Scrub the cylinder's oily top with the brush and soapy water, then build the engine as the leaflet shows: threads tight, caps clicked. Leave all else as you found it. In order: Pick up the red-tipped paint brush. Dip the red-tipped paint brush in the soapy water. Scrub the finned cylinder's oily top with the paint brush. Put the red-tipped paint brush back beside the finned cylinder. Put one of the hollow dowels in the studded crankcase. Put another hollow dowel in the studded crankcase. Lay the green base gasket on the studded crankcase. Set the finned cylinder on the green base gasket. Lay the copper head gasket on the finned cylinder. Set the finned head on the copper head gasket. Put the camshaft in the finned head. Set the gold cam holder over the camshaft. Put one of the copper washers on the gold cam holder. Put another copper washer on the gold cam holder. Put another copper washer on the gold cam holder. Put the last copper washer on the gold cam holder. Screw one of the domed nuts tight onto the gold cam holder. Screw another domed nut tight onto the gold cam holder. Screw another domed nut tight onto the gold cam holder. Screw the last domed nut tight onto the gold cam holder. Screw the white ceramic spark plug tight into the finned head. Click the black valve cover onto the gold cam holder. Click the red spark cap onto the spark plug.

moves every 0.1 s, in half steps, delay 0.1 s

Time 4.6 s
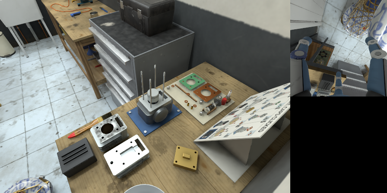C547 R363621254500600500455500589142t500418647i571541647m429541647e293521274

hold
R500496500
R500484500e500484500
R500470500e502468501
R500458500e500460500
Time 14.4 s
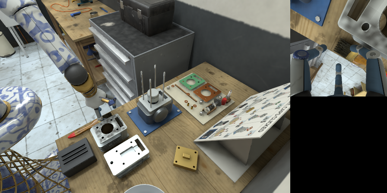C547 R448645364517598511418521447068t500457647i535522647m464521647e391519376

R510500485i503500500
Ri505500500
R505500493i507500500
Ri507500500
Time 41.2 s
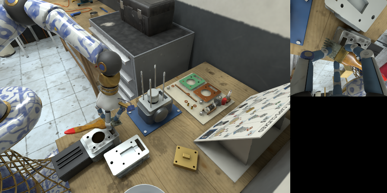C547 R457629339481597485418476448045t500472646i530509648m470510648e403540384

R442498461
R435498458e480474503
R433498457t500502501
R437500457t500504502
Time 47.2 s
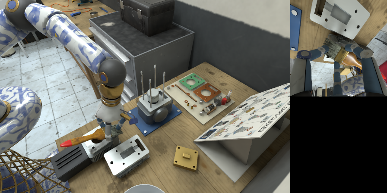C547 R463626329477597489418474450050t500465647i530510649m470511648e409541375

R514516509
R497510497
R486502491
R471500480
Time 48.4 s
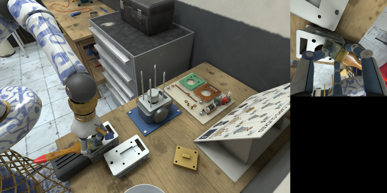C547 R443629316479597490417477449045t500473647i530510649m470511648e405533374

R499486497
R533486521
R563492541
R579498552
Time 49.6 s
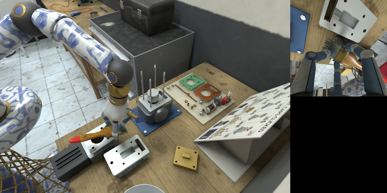C547 R465629331477597489417475450040t500479646i530510649m470511648e411544374

R458498471
R442498461
R435498456
R428502453t500490501
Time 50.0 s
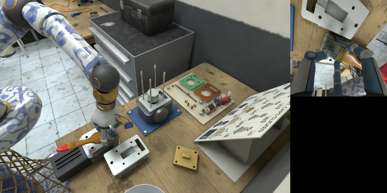C547 R455628324479597490417476449041t500479646i530510649m470511648e408539375

R433502457t500485502
R447502465t500481502
R462498475t500485502e496494500
R480490486t500498501
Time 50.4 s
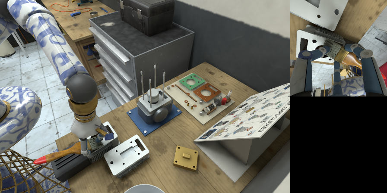C547 R443629315478597490417476449051t500463647i530510649m470511648e405533374

R495480496t500509500
R499466502
R500450504
R499430508
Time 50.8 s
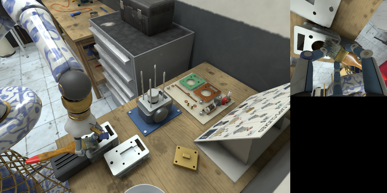C547 R441623314478597489417476450047t500469648i530510649m470511648e403531374

R501416509
R501426509
R500448504
R499472502
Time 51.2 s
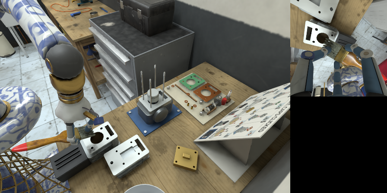C547 R441607316478597489417476450047t500470648i530510649m470511648e397524375

hold
hold
hold
R502490501503478497500
R501482503506454496500
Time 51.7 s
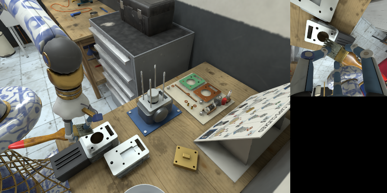C547 R441605316478597489417475450047t500470648i530510649m470511648e396522374

R499486504507442494500
R500496504507438494500
R500500504504436495500
R500502504502436494500e465470486
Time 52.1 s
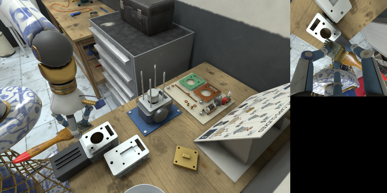C547 R441603317487598487443482420047t500470648i530510649m470511648e389514372

R500506504502434494500
R499508502500434496500
R501510503498436495500
R500512504495436496500
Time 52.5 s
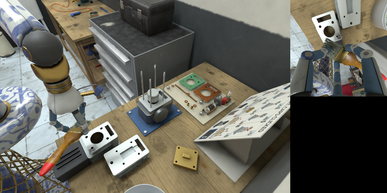C547 R442604317499599484489484402047t500470648i530510649m470511648e381507368

R499514504493434497500
R499518504493436497500
R501524503493444497500
R501528503493456497500
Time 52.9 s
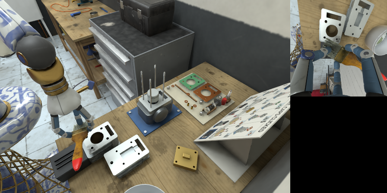C547 R442607318510598482536479409047t500470648i530510649m470511648e376503362

R499518502494474498500
hold
hold
hold
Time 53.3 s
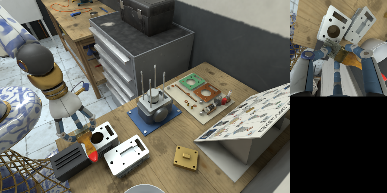C547 R442611319516597481555475420047t500470648i530510649m470511648e375502360

R503516497
R508536495
R511552494502500501500
R511558494
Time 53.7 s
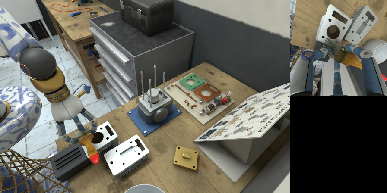C547 R443615318516597481554475420047t500470648i530510649m470511648e378503360

R509550493
R508538497
R503526499
R500518500
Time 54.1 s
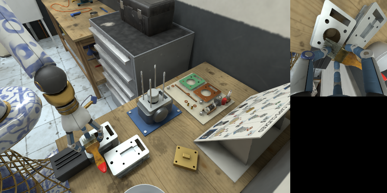C547 R446626317515597482554476419047t500470648i530510649m470511648e387508359

R500508500
hold
Rt500507498
Rt500510497
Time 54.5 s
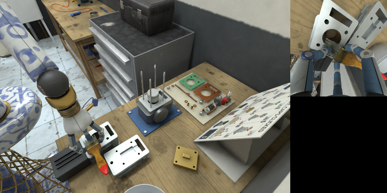C547 R446629317515597482554476419047t500470647i530510649m470511648e389509358

R501502498t500513496
R505502491t500511497
R513500482t500507499
R526500467t500500501
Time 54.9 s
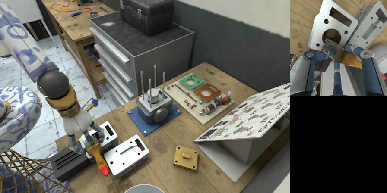C547 R446629316515597482554477419040t500479644i530510649m470511648e389510358

R532502455
R536502450
R536500452
R526492467
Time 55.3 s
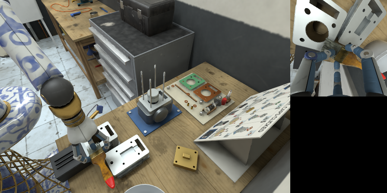C547 R452629308515597482554477419039t500481644i530510649m470511648e395513353

R508486490
R483486523t500489502
R464492550t500484503e467478535
R456498558t500481502e464480538
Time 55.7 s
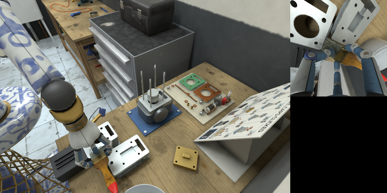C547 R454627306515597482554477419041t500478646i530510649m470511648e395512352

R460504555t500493501e467484530
R474510533t500505499e485494518
R492514510t500510499
R507510494
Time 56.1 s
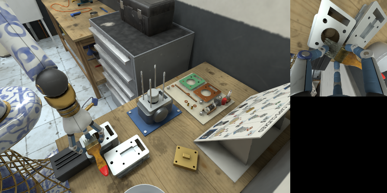C547 R446628316516597482554476420050t500464648i530510649m470511648e388509359

R513502483
R522502470t500508499
R532502456t500511498
R537502448t500513497
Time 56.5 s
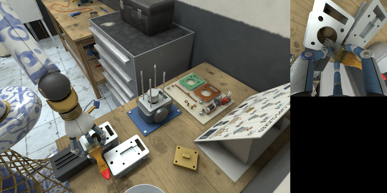C547 R449629313515597482554477419046t500471647i530510649m470511648e392511357

R536502450t500512497
R526494467t500507498
R508486490t500501500
R483486523
